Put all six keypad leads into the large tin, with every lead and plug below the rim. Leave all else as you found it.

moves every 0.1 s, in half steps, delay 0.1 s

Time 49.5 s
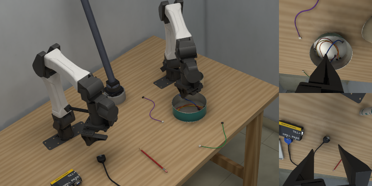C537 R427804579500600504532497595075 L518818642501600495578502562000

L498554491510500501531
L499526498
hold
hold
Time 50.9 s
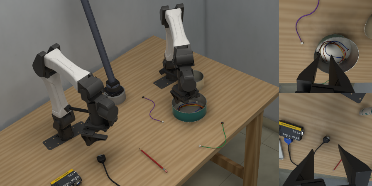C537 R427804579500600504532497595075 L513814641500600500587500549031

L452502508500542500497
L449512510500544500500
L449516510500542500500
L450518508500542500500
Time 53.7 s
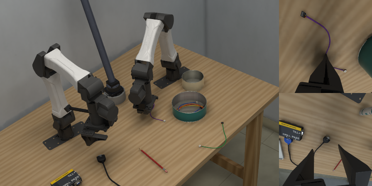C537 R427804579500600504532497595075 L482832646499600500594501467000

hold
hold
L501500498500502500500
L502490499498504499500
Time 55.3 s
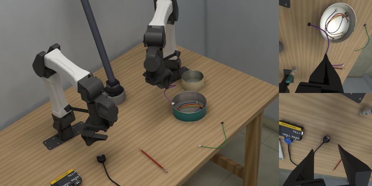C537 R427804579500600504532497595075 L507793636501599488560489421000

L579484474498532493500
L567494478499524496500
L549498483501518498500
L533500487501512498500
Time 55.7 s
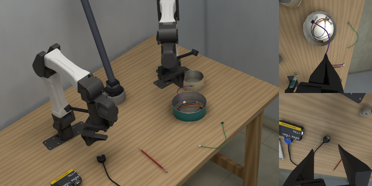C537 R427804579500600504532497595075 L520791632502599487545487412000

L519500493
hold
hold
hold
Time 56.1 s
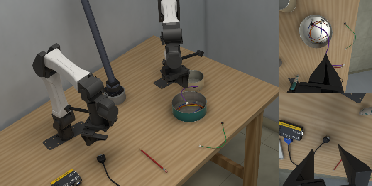C537 R427804579500600504532497595075 L522791631503599487543487411000

hold
hold
hold
hold
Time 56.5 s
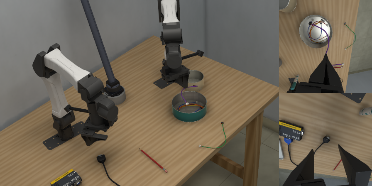C537 R427804579500600504532497595075 L522791631503599487543487411000

L495506494
L493512488
L487524479
L484534476
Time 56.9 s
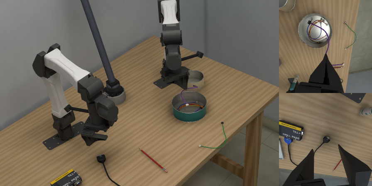C537 R427804579500600504532497595075 L521793629503599487543487411000

L482542478
L484546485
L487548500
L493546517
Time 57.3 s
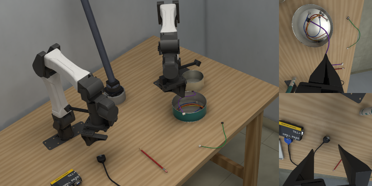C537 R427804579500600504532497595075 L518801626502599487543487411000

L500540534
L506532543
L510524549
L512520552
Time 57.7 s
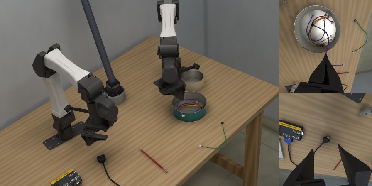C537 R427804579500600504532497595075 L518808633502599487543487411000

L513518554
L515516555
L515516555
L515514553
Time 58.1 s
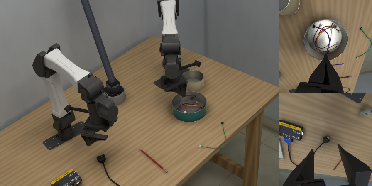C537 R427804579500600504532497595075 L521811644503599487543487411000

L515516555
L515518553500502500500
L518526543502502501500
L522538530506500502500
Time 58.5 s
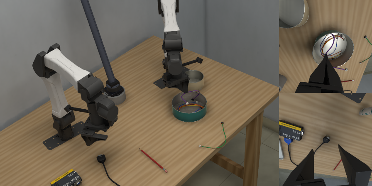C537 R427804579500600504532497595075 L524814653503599487542487410000

L522554509512500502500
L519562491518500503500
L513554483518500503500
L505538483514500502531
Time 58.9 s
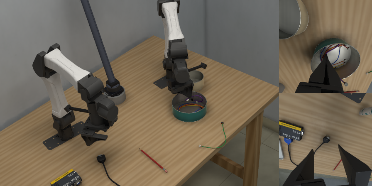C537 R427804579500600504532497595075 L528825653501600497543497410000

L502518488
hold
hold
hold
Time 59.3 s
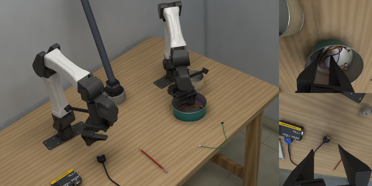C537 R427804579500600504532497595075 L528827652501600500543499410031

hold
hold
L500486500
L501472498
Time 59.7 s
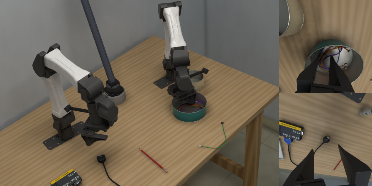C537 R427804579500600504532497595075 L528826652501600500543499410031

L500464500
L500466500
L498476499
L498488499
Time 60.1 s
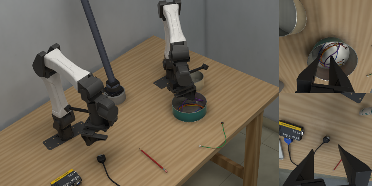C537 R427804579500600504532497595075 L528820651500600500542500409031

hold
hold
hold
hold
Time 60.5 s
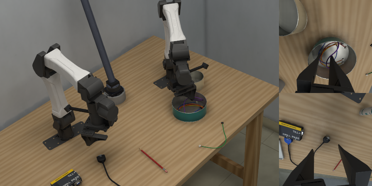C537 R427804579500600504532497595075 L528820651502600500544499410031

hold
hold
hold
L500514500
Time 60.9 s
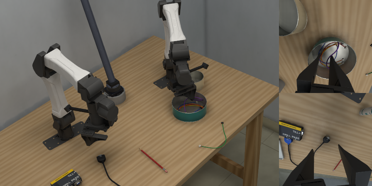C537 R427804579500600504532497595075 L528820651497600501537502407031

L499528498502500501516
L494536484
L492534470499500502529
L490524464
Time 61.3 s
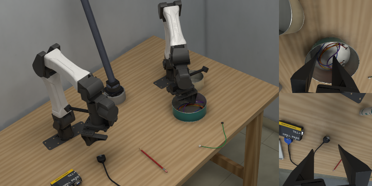C537 R427804579500600504532497595075 L528825649501600500543500410064

L490512464
L493504475
hold
L497500497500500500500
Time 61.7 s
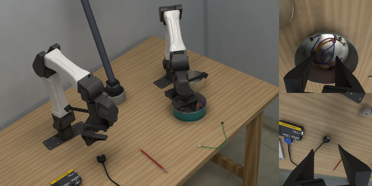C537 R427804579500600504532497595075 L526827644500600500543500410064

hold
L499498498500500500497
L501486496498498501500
L504472493498496501494
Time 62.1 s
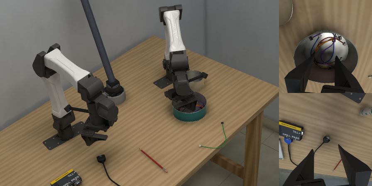C537 R427804579500600504532497595075 L526826644500600499543499410061

L507450483493492502500
L514436473491490503494
L523442453490488505500
L533458433489488507495
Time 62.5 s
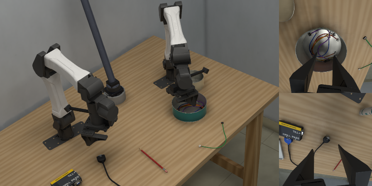C537 R427804579500600504532497595075 L529816638498600494548496412050

L541478414490488505500
L547492401490490505495
L550502396492490506500
L551504394492490506495
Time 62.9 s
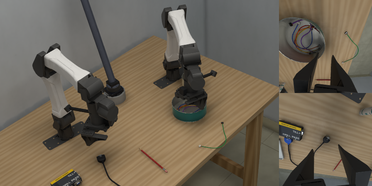C537 R427804579500600504532497595075 L537813620495599487554492416040

L552506397492490506500
L552510397492490506495
L549520400492490506500
L545528405492490506497
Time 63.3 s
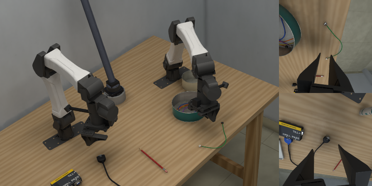C537 R427804579500600504532497595075 L547815600493598481560489421030

L539532418494492507500
L533530433496494505500
L522522456497496503500
L511514478
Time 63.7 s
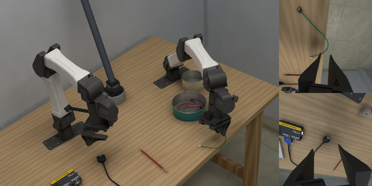C537 R427804579500600504532497595075 L553820587491597476563487424027

L504506493499498502500
hold
hold
hold
L501522496502502507500
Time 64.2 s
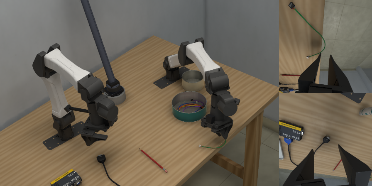C537 R427804579500600504532497595075 L554821586491597476564487424027

L502542492500504513500
L502554492502504513500
L502548494503502509500
L501536496505502506500
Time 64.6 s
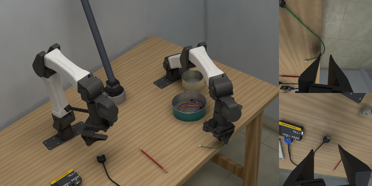C537 R427804579500600504532497595075 L555829585483596477563493423027

L501522498
hold
L498506501500500500473
L500506500
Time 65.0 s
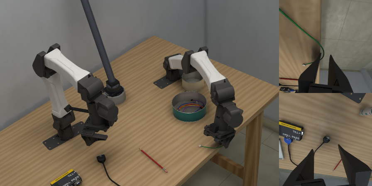C537 R427804579500600504532497595075 L554832584482596479563494422022

L502506501
hold
hold
hold
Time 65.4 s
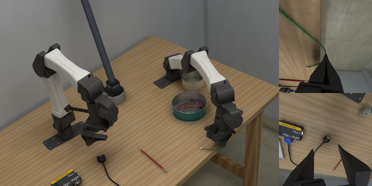C537 R427804579500600504532497595075 L555833584482596479563494423000

hold
hold
L497492503
L494482507
L488466513499500498500
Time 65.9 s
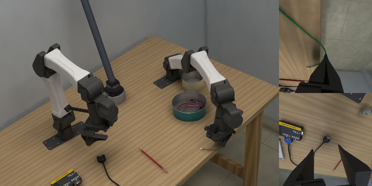C537 R427804579500600504532497595075 L554832585482596479563494422000

L481450521
L471434533497500495500
L464422542498498493500
L460412551498498493500
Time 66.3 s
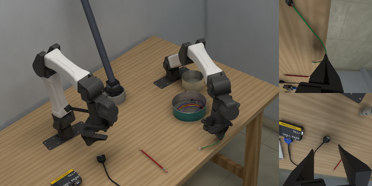C537 R427804579500600504532497595075 L550822590485596478563492422000

L456406556496498493500
L452404561497498491500
L449406564497498491500
L446412567498498491500
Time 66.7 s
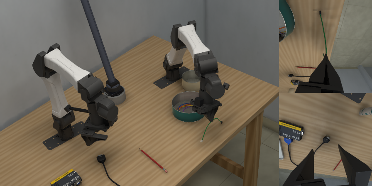C537 R427804579500600504532497595075 L542804600490596475563487423000

L443418571498498491500
L441430576498498491500
L439446578500498492500
L436462579500498492500
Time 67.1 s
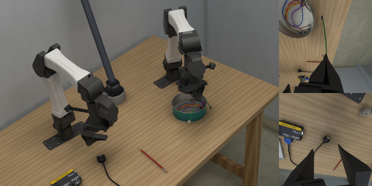C537 R427804579500600504532497595075 L531790613496596474563482424000

L437474577502498492500
L443486571
L455494560502500494500
L468498543
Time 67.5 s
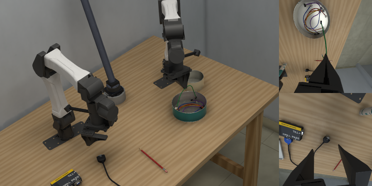C537 R427804579500600504532497595075 L519785626500597475562480424000

L479500529
L489500515
hold
hold
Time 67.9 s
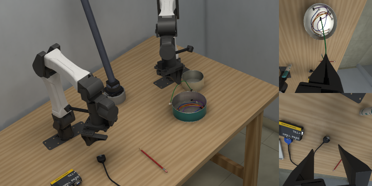C537 R427804579500600504532497595075 L516785631501597475562480424000

hold
hold
hold
hold
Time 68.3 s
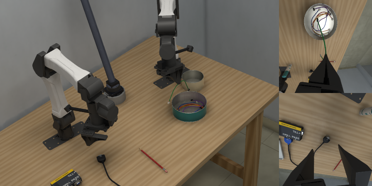C537 R427804579500600504532497595075 L516785631501597475562480424000

hold
hold
hold
hold
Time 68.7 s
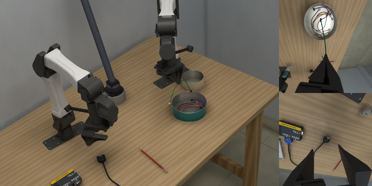C537 R427804579500600504532497595075 L516785631501597475562480424000

hold
L500506500
L502514501
L506528500
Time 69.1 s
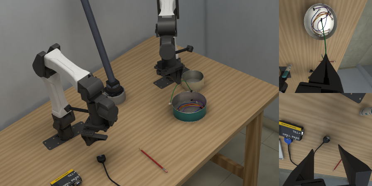C537 R427804579500600504532497595075 L516786631501597475562480424000

L510538503
L515540511
L523538520501500498500
L529534528
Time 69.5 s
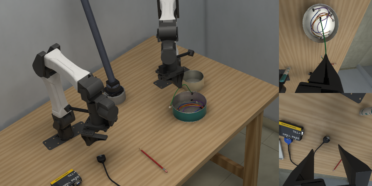C537 R427804579500600504532497595075 L518793633501597475562480424000

L532528533
L533522535
L535518538
L536516540
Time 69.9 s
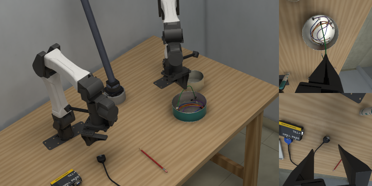C537 R427804579500600504532497595075 L524798639502597476562480424000

L536516540502500501500
L537518538
L535524536
L532536533504500499500
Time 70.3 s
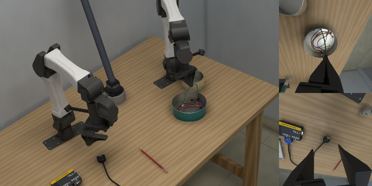C537 R427804579500600504532497595075 L531801646502597477562480424000

L527550523510500501500
L515566500518500501500
L503578478522500503500
L495582461525500501500
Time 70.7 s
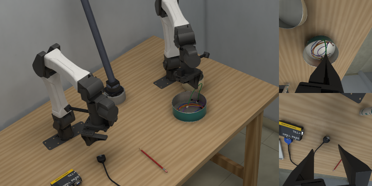C537 R427804579500600504532497595075 L535811649502599485563487423000

L492580456523500501500
L492564464518500501500
L494544477512500502540
L497522489508500500540
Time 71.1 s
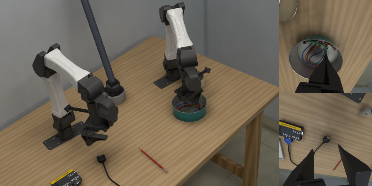C537 R427804579500600504532497595075 L533825642501600498562498422000

L499508496504500501534
hold
hold
hold
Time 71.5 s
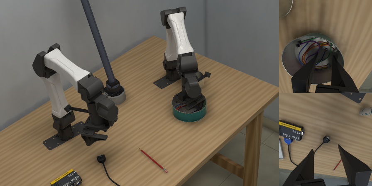C537 R427804579500600504532497595075 L533826641500600500562500422045

L499482504
L497462510500500500511
L492432520
L487412536500500500514
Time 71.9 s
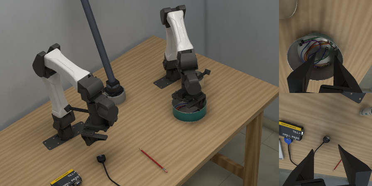C537 R427804579500600504532497595075 L533820642500600500562500422056

L481408557
L476414572500500500505
L478436565
L486458548
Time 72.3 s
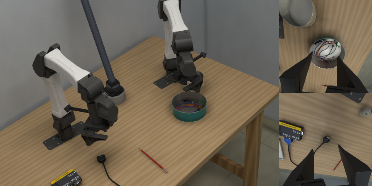C537 R427804579500600504532497595075 L529804654500600500562500422075

L492478527
hold
hold
hold
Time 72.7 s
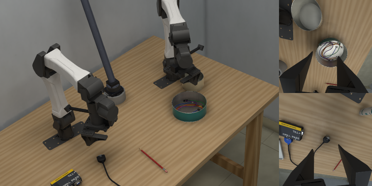C537 R427804579500600504532497595075 L528802657500600500562500421075

hold
hold
hold
hold
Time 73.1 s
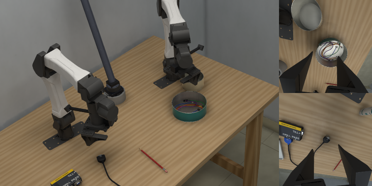C537 R427804579500600504532497595075 L528802657500600500562500421075

hold
hold
hold
hold
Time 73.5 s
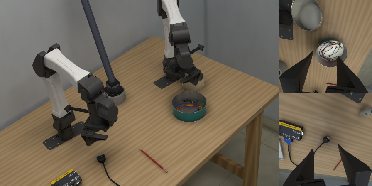C537 R427804579500600504532497595075 L528802657500600500562500421075

done
